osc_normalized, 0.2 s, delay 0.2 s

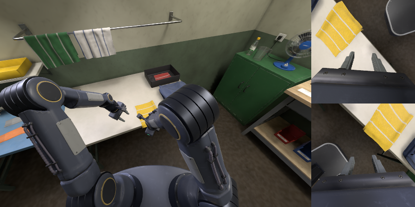R 398 24 951, 32 8 -94, 87 -41 26, 49. L 491 217 953, 14 -29 -95, -87 41 -26, 49. Base. Head 0 49. Camera 48 0 1603, 66 0 -75, 0 -100 0

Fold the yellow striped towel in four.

[0.000, 0.002, 0.002, 0.000, 0.000, 0.000, 0.11, -0.001, 0.001, 0.001, 0.000, 0.000, 0.000, 0.11, -0.035, -0.307, 0.148, 0.000, 0.000]
